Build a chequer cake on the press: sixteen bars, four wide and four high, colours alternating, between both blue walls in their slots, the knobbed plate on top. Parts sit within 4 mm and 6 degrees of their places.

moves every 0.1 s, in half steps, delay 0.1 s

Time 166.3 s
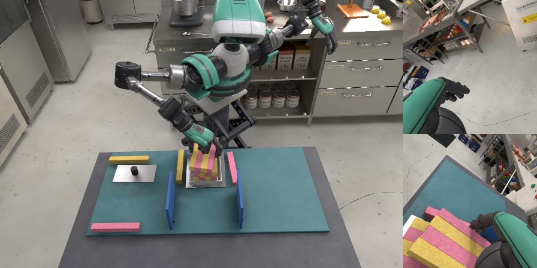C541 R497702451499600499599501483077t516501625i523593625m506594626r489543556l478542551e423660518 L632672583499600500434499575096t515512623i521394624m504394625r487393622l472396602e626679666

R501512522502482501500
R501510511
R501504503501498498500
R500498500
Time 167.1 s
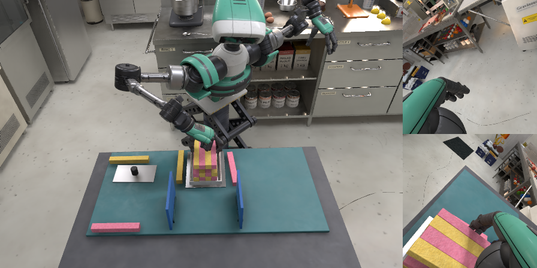C541 R498705456499600500600501498077t516501625i523593626m506594626r489543556l478542551e423662518 L632672583500600500434500575096t515512623i521394624m504394625r487393622l472396602e626679666

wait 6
Rt500510501
hold
R500506500497500501500
R498516499493500502500i500494500
R497520501493502502500
R499516502
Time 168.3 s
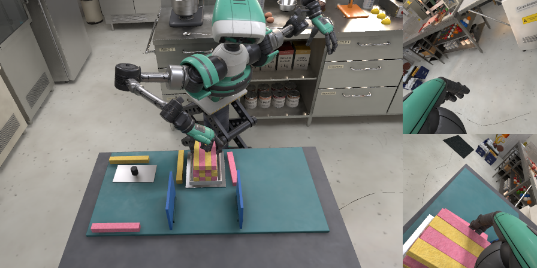C541 R498706456499600498600501498077t516501625i524593626m506594626r489543556l478542551e423662519 L632672583500600500434499575096t515512623i521394624m504394625r487393622l472396602e626679666

R500510500498500499500
hold
hold
hold
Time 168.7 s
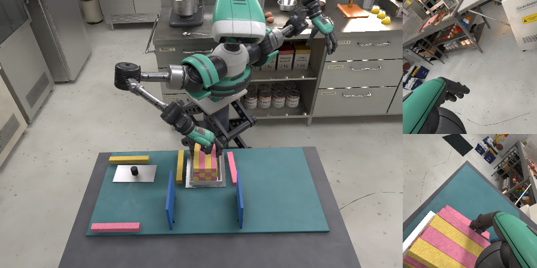C541 R497709455499600496600501497077t516501625i524593625m506594626r489543556l478542551e422662520 L632672583500600500434500575096t515512623i521394624m504394625r487393622l472396602e626679666

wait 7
R500500500t500506501i500496501m500498500
R500502500t500501500i500499500m500499500
Rt500499500i500501500m500501500
Rt500499500i500502500m500502500
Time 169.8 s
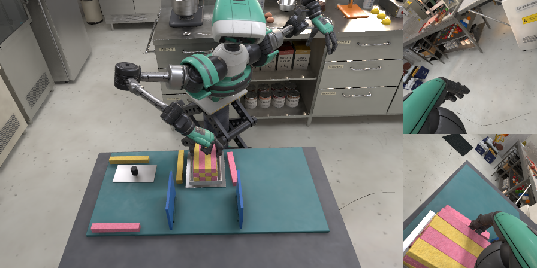C541 R497709455499600496600501497079t515500625i524594625m506594626r489543556l478542551e422662520 L632672583500600500434500575096t515512623i521394624m504394625r487393622l472396602e626679666

Rt500499500i500502500m500502500
R500498500t500499500i500502500m500503500
R500488500t500493499i500505500m500507500r500499502l500499502e502492501
R500476500t500490499i500508500m500508500r500499504l500499503
R499468502r501497505l501497504
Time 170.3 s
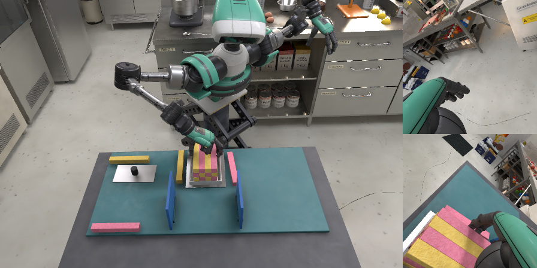C541 R497708455499600496600501497091t515494624i524599625m506600626r490542557l478541552e423661520 L632672583500600500434500575096t515512623i521394624m504394625r487393622l472396602e626678666

R500464500t500497500r500499506l501499505
R500476500r500500504
Rr500500504l500500503
Rr500500502
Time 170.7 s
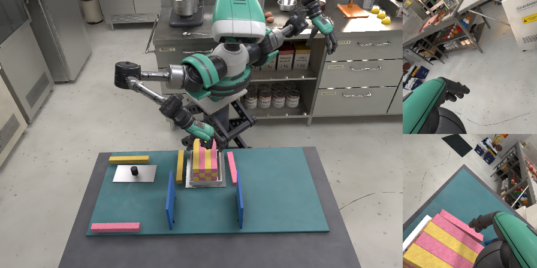C541 R497702455499600496600501497096t515489623i524604625m506604626r490541563l479539557e423661520 L632672583500600500434500575096t515512623i521394624m504394625r487393622l472396602e626679666

Rr500500502l500500502
Rr500500502
hold
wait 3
R500476500t500504501i500493501m500495500
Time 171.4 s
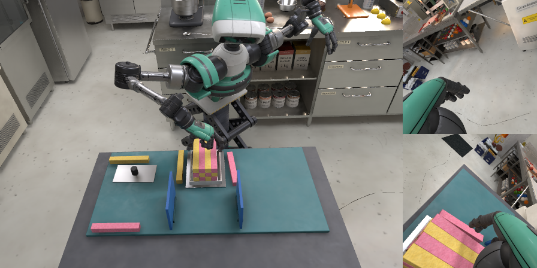C541 R497702455499600496600501497096t515489623i524604625m506605626r490541566l478539559e423661520 L632672583500600500434500575096t515512623i521394624m504394625r487393622l472396602e626679666

R498450499t500510501i500487501m500490500
R498422499t500512501i500487500m500489500
R491408501501500498500t500512500i500490500m500489500
R467420503503500491500t499510500i500490500m500488500
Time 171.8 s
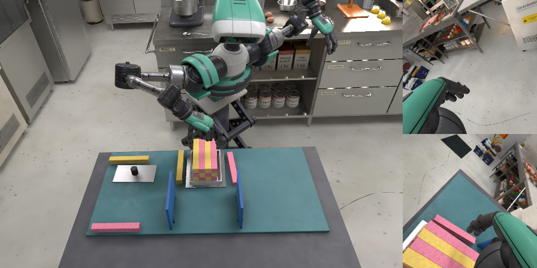C541 R497689455499600495600501497078t516500625i524591626m506594626r490541566l478539559e423660518 L632672583500600500434500575096t515512623i521394624m504394625r487393622l472396602e626679666

R439446504504500482500t499511500i500488500m500488500
R411478505504498476500t500512500i500490500m500488500
R398508507503498473500t500510500i500489500m500488500
R413540506504500476500t500510500i500495500m500488500e477544547
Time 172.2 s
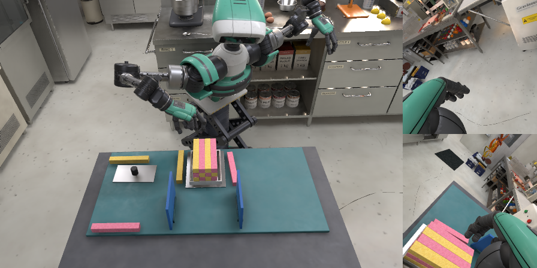C541 R483680457513599498599487498051t515513625i524578626m506580626r490541566l478539559e421663524 L632672583499600500434499575096t515512623i521394624m504394625r487393622l472396602e626679666

R439568504504500482500t500509500i500494500m500494500e484546535
R470592502503498492500t500499500i500498500m500499500
R489604501t501503499i500494499m500497499r500500499
R498604499t500502500i500498500m500498500r500499500
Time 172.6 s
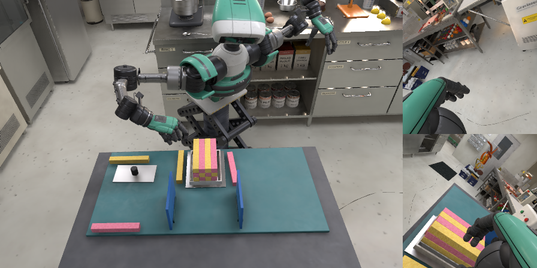C541 R472696457524597499597476498038t515519625i524572626m506572626r490541566l478539559e417671533 L632673583499600500434499575096t515512623i521394624m504394625r487393622l472396602e626679666

R500598500500500500500t500504499m500498499
R500580500t500507499i500497499m500497499r500500499l501500499
R500560500t500501500i500499500m500499500r500501500l501500500
R500532500t500500501i500501500m500500501
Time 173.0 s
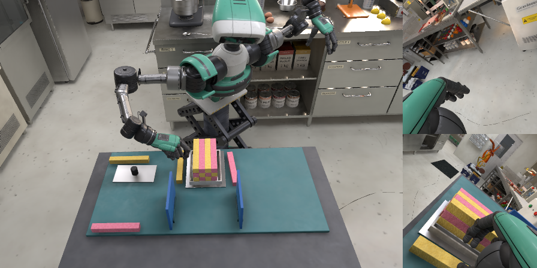C541 R472717457524597500597476498028t515525624i524568625m506568625r490540566l479539559e416675534 L632672583500600500434500575096t515512623i521394624m504394625r487393622l472396602e626679666

Rr500500501
Ri500501500m500501500
hold
R500502500
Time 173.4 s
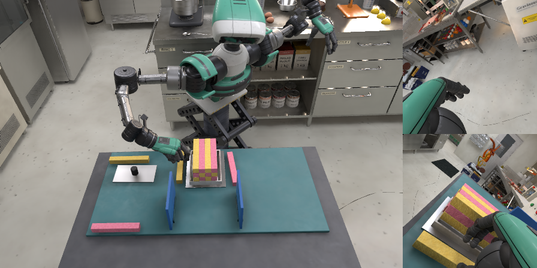C541 R472719457524597499597476498031t515523625i524570625m506569625r490540566l479539559e416675534 L632672583500600500434500575096t515512623i521394624m504394625r487393622l472396602e626679666

R500518500
R498532499499500497500
R498532499
R498522499
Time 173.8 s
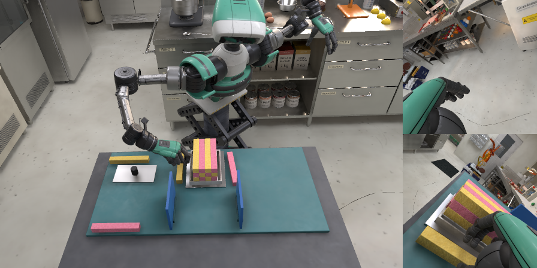C541 R472724457525597499597475498031t515523625i524570625m506570625r490540567l479539559e416676534 L632672583499600500434499575096t515512623i521394624m504394625r487393622l472396602e626679666

R500512500
hold
hold
hold
Rt500507499i500495500m500495500
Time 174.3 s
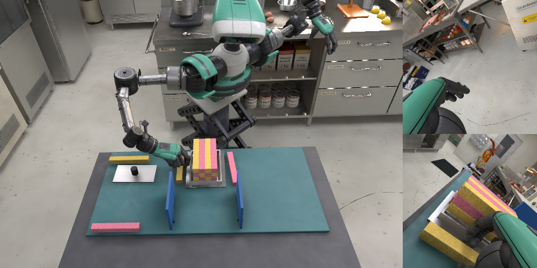C541 R472726457525597499597475498031t515523625i524570625m506570625r490540567l479539559e416676534 L632672583499600500434500575096t515512623i521394624m504394625r487393622l472396602e626679666

R500502500
Ri500495500m500495500
Rt500504500i500495500m500495500
Rt500499500i500499500m500499500
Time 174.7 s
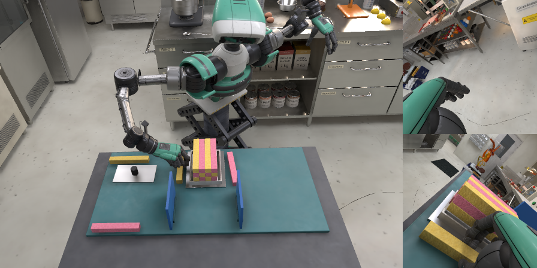C541 R472726457525597499597475498021t515529624i524565626m506565626r490540567l479539559e416676534 L632672583499600500434500575096t515512623i521394624m504394625r487393622l472396602e626679666

Rt500503499i499498499m500498499r500500499
Rt501508497i499497498m500497498r500500497l500500498
R498498499t501511497i499495499m500496498
R496484499500504500500r500500497l500500497
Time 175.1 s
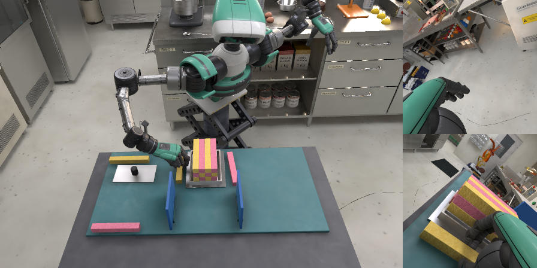C541 R472726457525597499597475498018t515531623i523564625m506564625r490540564l479539558e416676534 L632672583500600500434500575096t515512623i521394624m504394625r487393622l472396602e626679666

R494470494499508502500m500496499r500500497
R484468484501516503500i500495499r500500497l501501498
R473474474501524503500t500509498m500495499r500500497l501501498
R466482465501532503500r500500497l500501498
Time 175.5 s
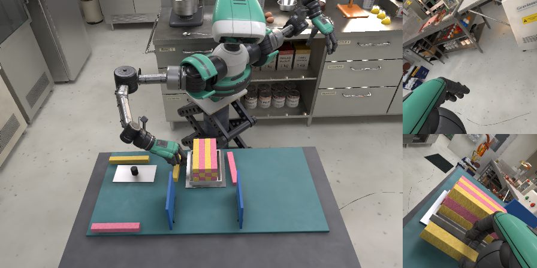C541 R468720454523597497596476487016t515532623i524563625m506563625r490540561l479540555e416675536 L632672583499600500434500575096t515512623i521394624m504394625r487393622l472396602e626679666

R463488460501536504500
R461492459501536504500t501510497i499495498m499495498r500501497l500500498
R461494461501536504500
R459494460501538504500l500501498e503478503
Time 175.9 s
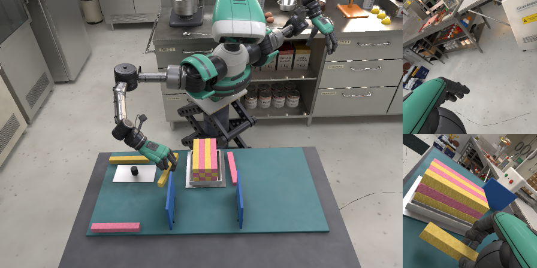C541 R460718445519598492590480461015t515532624i524562625m506562625r490541558l479541553e416672537 L632672583500600500434500575096t515512623i521394624m504394625r487393622l472396602e626679666

R461494459501536504500e504476501
R461496459501536504500r499501499e503478497
R461496459501536503500
R461494459503536503500
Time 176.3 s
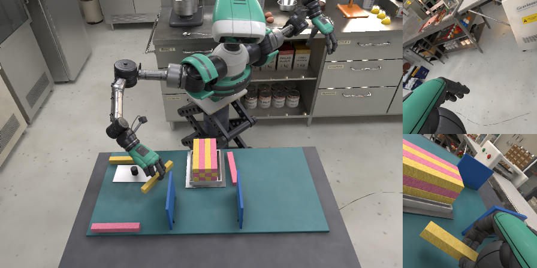C541 R452717437514598489578482440015t515532624i524562625m506562625r490541557l478542552e417668537 L632672583500600500434500575096t515512623i521394624m504394625r487393622l472396602e626679666

R461496459502538505500r500501499l500500499
R461496459502538505500
R461494459503536503500
R461494459501536503500
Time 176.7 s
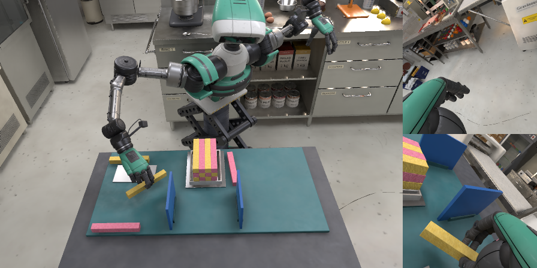C541 R443716428509599489559486421015t515532624i524562625m506562625r490542556l478542551e418663534 L632672583500600500434500575096t515512623i521394624m504394625r487393622l472396602e626678666

R461496459501538503500
R461496459503538503500e520464473
R461496459504536501500e522464467
R461496459504536501500
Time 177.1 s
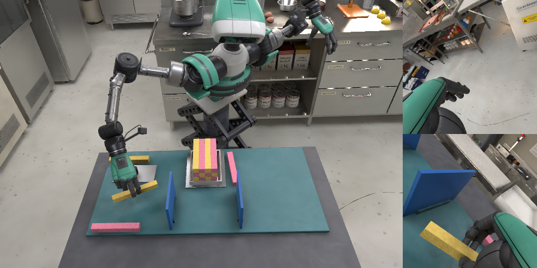C541 R433715418504599490532489406015t515532624i524562625m506562625r490542556l478542551e423655527 L632673583499600500434499575096t515512623i521394624m504394625r487393622l472396602e626679666

R461496459504536501500
R461502461504536501500
R462504462503534503500
R471510469503528503500
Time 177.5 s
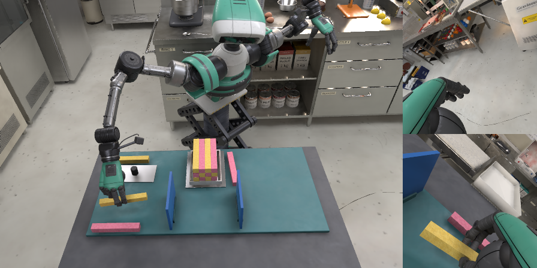C541 R424715409501600492507492401015t515532624i524562625m506562625r490542556l478542551e427651518 L632672583500600500434500575096t515512623i521394624m504394625r487393622l472396602e626679666

R480516478502520501500
R489512490500510500500
hold
hold
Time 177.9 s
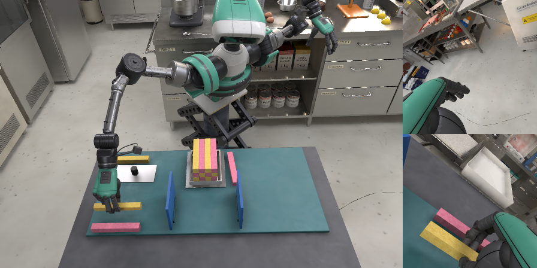C541 R422717406500600493497493400015t515532624i524562625m506562625r490542556l478542551e429651514 L632672583500600500434500575096t515512623i521394624m504394625r487393622l472396602e626679666

hold
R500518500499498502500
R500536500497496501500
R500538500
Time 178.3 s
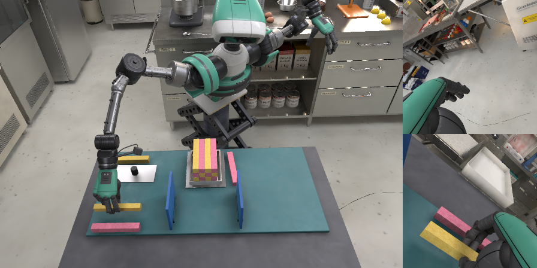C541 R422720406499600493498493400015t515532624i524562625m506562625r490542556l478542551e429651514 L632672583499600500434500575096t515512623i521394624m504394625r487393622l472396602e626679666

R500528500
R499514502
hold
hold
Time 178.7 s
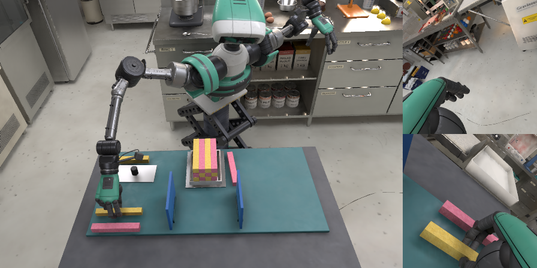C541 R421725406500600492499492400015t515532624i524562625m506562625r490542556l478542551e428653514 L632672583499600500434500575096t515512623i521394624m504394625r487393622l472396602e626679666

R500500500
Rt500507498i500496499m500497499
Rt500502500i500499500m500499500
R499500502t500499500i500501500m500501500
Rt500499500i500502500m500502500
Rt500499500i500502500m500502500
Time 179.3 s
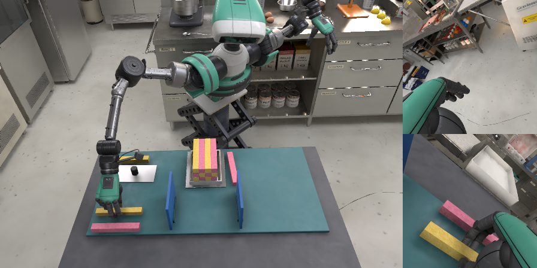C541 R421725406500600492499492400017t515531624i524562625m506563625r490542556l478542551e428653514 L632672583500600500434500575096t515512623i521394624m504394625r487393622l472396602e626679666

R501496503498502499500t500498500i500503500m500503500
R501492504494504500500t500494500i500506500m500506500r500499501l500499501
R499492502482504502500t500488500i500511500m500511500r500497503
R500494500472502501500t500484500i500516500m500516500r500498506l501498505
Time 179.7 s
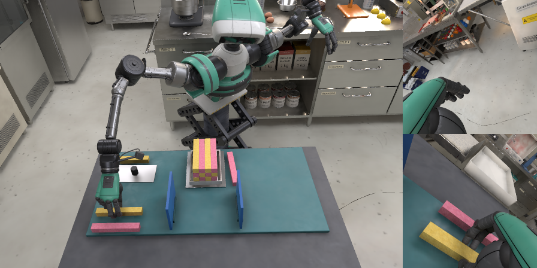C541 R421724407499599488497488401026t515527624i524568625m506568625r490542556l478541551e428651516 L632672583500600500434499575096t515512623i521394624m504394625r487393622l472396602e626679666

R499496496468500500500l501499504
R498498487470500500500t500492500l501498504
R498498468483500500500r500500502l501499503
R500500449r500500502
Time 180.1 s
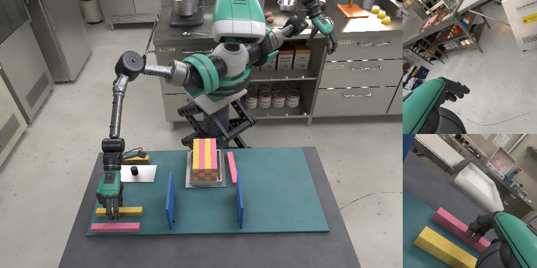C541 R421723404498595467497467406055t515512624i524582625m506582625r490540562l479539556e428651517 L632672583500600500434500575096t515512623i521394624m504394625r487393622l472396602e626679666

R501498443r500500502
R498500451r500500502l500500502
R498500474508500501500r500500502
R499504496519500500500r500500502e510506478
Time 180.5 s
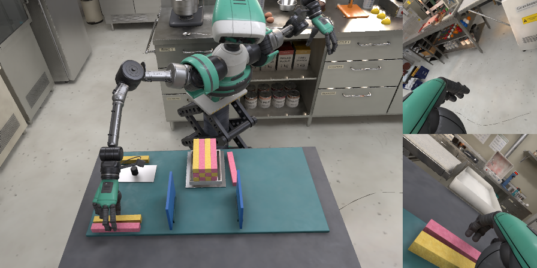C541 R421723394498594467497467406056t515511624i524582625m506582625r490540564l479539558e428657511 L632672583499600500434499575096t515512623i521394624m504394625r487393622l472396602e626679666

R498506499528500499500
R499508496534500499500
R500506494534500499500
R500506494527500501500
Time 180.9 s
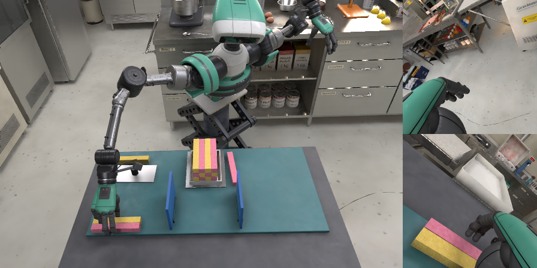C541 R421725393499599490497490401056t515511624i524582625m506582625r490540566l479539559e431662502 L632672583500600500434500575096t515512623i521394624m504394625r487393622l472396602e626679666

R501502498515500501500
hold
hold
hold
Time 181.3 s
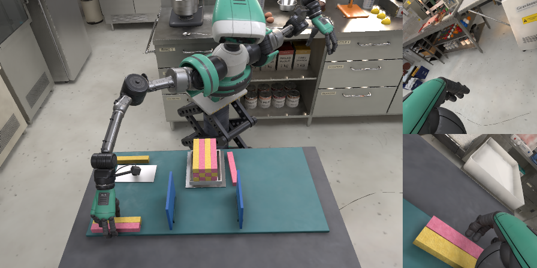C541 R421726393499600499497499400056t515511624i524582625m506582625r490540566l479539559e433664500 L632672583500600500434500575096t515512623i521394624m504394625r487393622l472396602e626679666

hold
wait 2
R501498498
hold
hold
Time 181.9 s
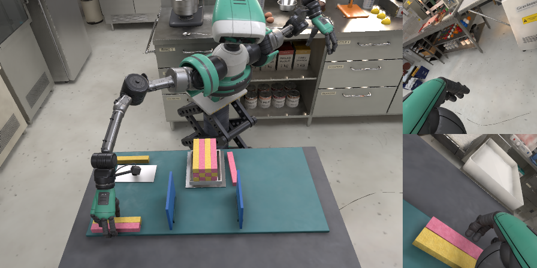C541 R421725393499600499497499400056t515511624i524582625m506582625r490540566l479539559e433665499 L632672583500600500434500575096t515512623i521394624m504394625r487393622l472396602e626679666

hold
R500502500t500506500i500494500m500495500
Rt500512500i500489500m500489500
Rt500512500i500488500m500489500
Rt500498500i500490500m500489500
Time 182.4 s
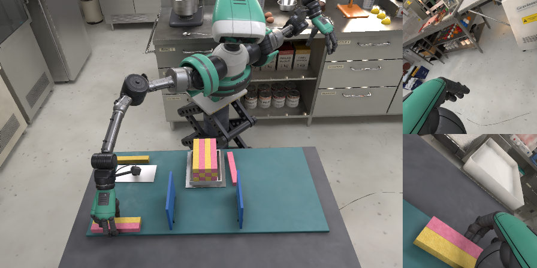C541 R421726393499600499497499400042t515518624i524575625m506575625r490540566l479539559e433665499 L632672583500600500434500575096t515512623i521394624m504394625r487393622l472396602e626679666

Rt501501500i499501500m500502500r500500499l500501500
Rt501507499i499501500m500502499r500500497l500501498
Rt501514498m500503499l501500497
Rt501510498i500498499m500498499r500500497l501501497
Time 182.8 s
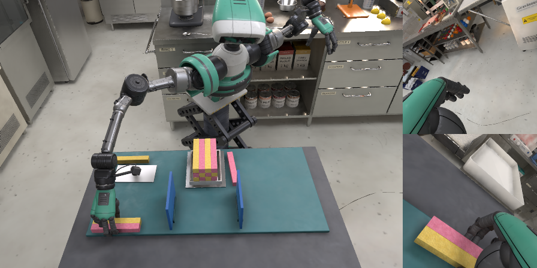C541 R421726393499600499497499400040t515520624i523575625m506575625r490540564l479539558e433665499 L632672583500600500434500575096t515512623i521394624m504394625r487393622l472396602e626679666

Rt500509499i500492499m500493499r500500497l501501497
R500498500i500491499m500492499r500500497
R501484503t500507499r500500497l500500498
R505464504t501510498i499493499m500494499r500500497l500500498
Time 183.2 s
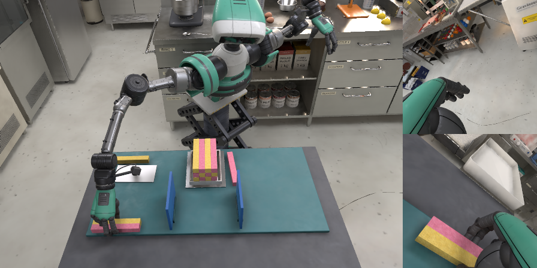C541 R421726393499600499497499400035t515521624i524571625m506572625r490540561l479540555e433665499 L632672583500600500434499575096t515512623i521394624m504394625r487393622l472396602e626679666

R516442510500494500500t501511498l500500498
R530428519500486500500t501511498r500501498l500501498
R547418524500480500500r500501498l500501498e497458527
R557418530500476500500
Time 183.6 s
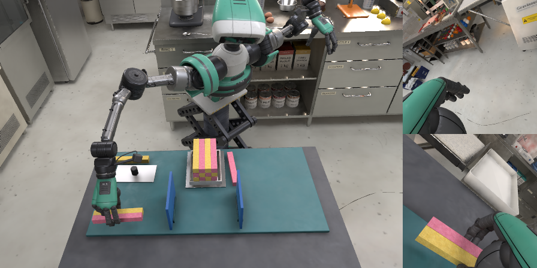C541 R428710396499600499506499400034t515522624i523570625m506571625r490541558l479541552e432657504 L632672583500600500434500575096t515512623i521394624m504394625r487393622l472396602e626679666

R565420533500474500500r500501499l500501499
R568424536503474499500
R574438538503470499500r499501499
R579456540501466498500r499501499
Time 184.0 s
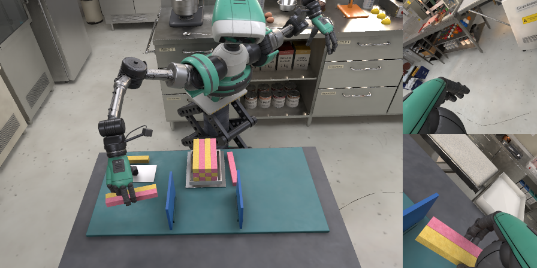C541 R440696403499600499523499403033t515522624i523570625m506571625r490541557l478542551e431652509 L632672583500600500434499575096t515512623i521394624m504394625r487393622l472396602e626678666

R586478544501464498500r499501499e492490523
R592492546501464498500r500501499e493494519
R594498547501462498500e494502513
R594500547503462499500r500501500
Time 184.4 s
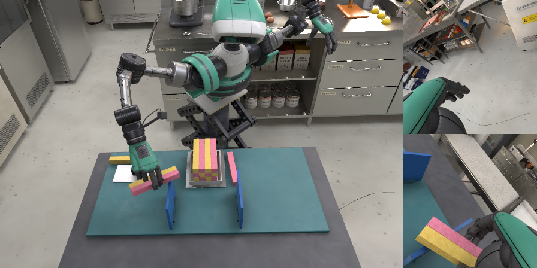C541 R459692412499600499548499412033t515522624i523570625m506571625r490542556l478542551e430650514 L632673583500600500434499575096t515512623i521394624m504394625r487393622l472396602e626678666

R594500547503462499500
R596500548501462498500
R594500547501462498500e499510491
R594500547501462498500e503508484
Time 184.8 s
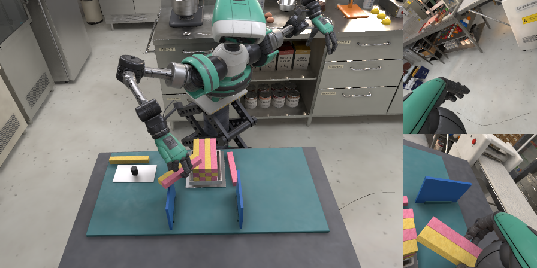C541 R482692424500600499573499432033t515522624i523570625m506571625r490543556l478542551e429652514 L632672583500600500434500575096t515512623i521394624m504394625r487393622l472396602e626679666

R593502549503462499500
R593500549500462500500
R594500547500462500500
R592500546501462498500e514522458
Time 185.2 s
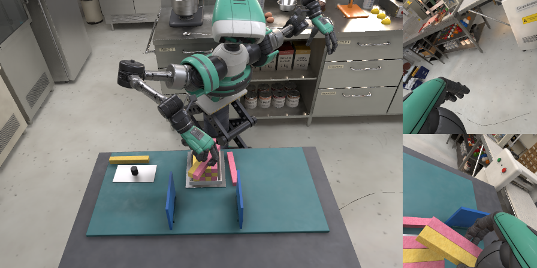C541 R500692433499600499588500452033t515522624i523570625m506571625r490543556l478542551e429654511 L632672583500600500434500575096t515512623i521394624m504394625r487393622l472396602e626679666

R592500546501462498500e520524454
R592500546501464498500e527530446
R590502546503464499500e532534443
R585506542501466498500e536506455
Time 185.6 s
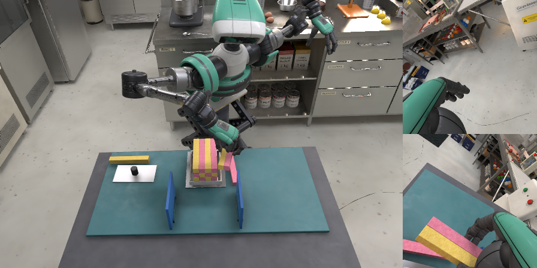C541 R523693444500600500598500482033t515522624i523570625m506571625r490543556l478542551e436661498 L632672583500600500434500575096t515512623i521394624m504394625r487393622l472396602e626679666

R572538535501472498500e529494470
R559570531501476498500e523500476
R545590524501482498500
R538592517501486498500
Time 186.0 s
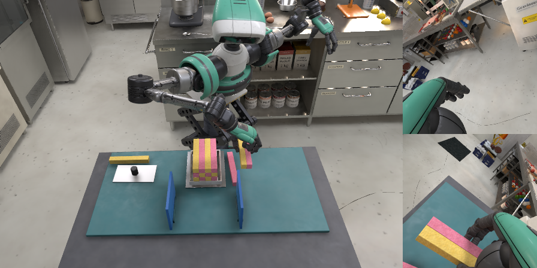C541 R535703451499600500600501500033t515522624i523570625m506571625r490543556l478542551e440660493 L632673583500600500434500575096t515512623i521394624m504394625r487393622l472396602e626678666

R526578511499490497500
R514560509499494497500
R505532504
R501510503500500500500
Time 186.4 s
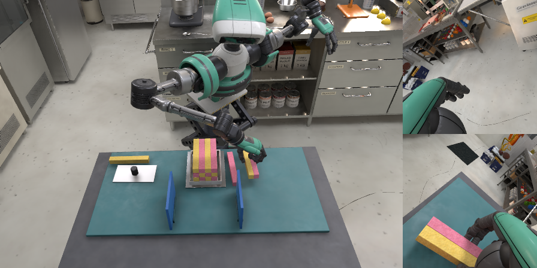C541 R540719453500600500600500506033t515522624i523570625m506571625r490543556l478542551e443663489 L632672583500600500434499575096t515512623i521394624m504394625r487393622l472396602e626679666

R500502500
hold
hold
hold
hold
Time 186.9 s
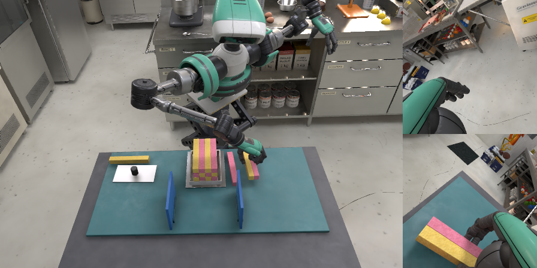C541 R540719453500600500600500506033t515522624i523570625m506571625r490543556l478542551e444663489 L632672583499600500434500575096t515512623i521394624m504394625r487393622l472396602e626679666

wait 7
R502514501
R502530501497500501500
R502534501
R500526500
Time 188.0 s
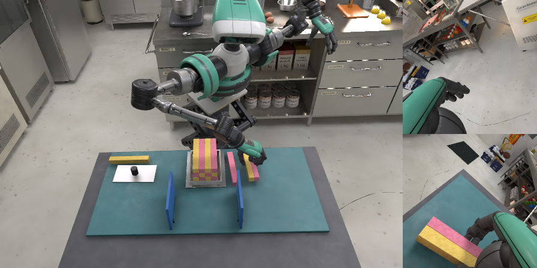C541 R541724453499600499600501506033t515522624i523570625m506571625r490543556l478542551e444663488 L632672583500600500434500575096t515512623i521394624m504394625r487393622l472396602e626679666

R500512500
hold
hold
R500500500
hold
